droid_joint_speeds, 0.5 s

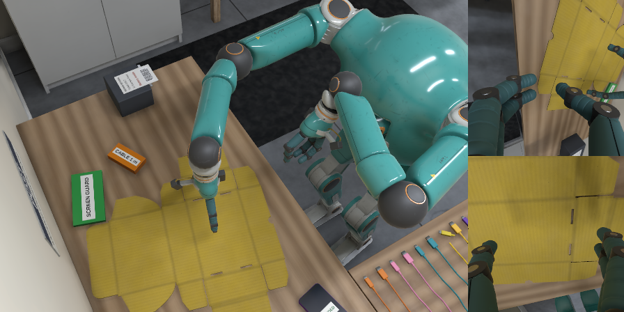R joints 116 33 -71 55 -91 96 -22, 632 -56 88, -1 -1 -100, -36 -93 1, 126, tips 0 -75 146, 12 74 147, -12 74 147. L joints 124 43 -67 131 -99 100 107, 399 -1 162, 45 -5 -89, 88 -10 46, 25, tips 0 21 145, 12 -20 146, -12 -20 146. Torso joints 380. Base. Camera 932 438 1199, -33 -43 -84, -81 59 2

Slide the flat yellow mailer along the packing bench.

[-0.19, 0.01, -0.06, 0.09, -0.08, -0.19, 0.02, 0.00, 0.000, 0.000, 0.000, 0.000, 0.000, 0.000, 0.000, 0.000, 0.000, 0.00, 0.00, 0.00, 0.00, 0.00, 0.00, 0.00, 0.80, 0.000, 0.000, 0.000, 0.000, 0.000, 0.000, 0.000, 0.000, 0.000, 0.000, 0.000, 0.000, 0.000]
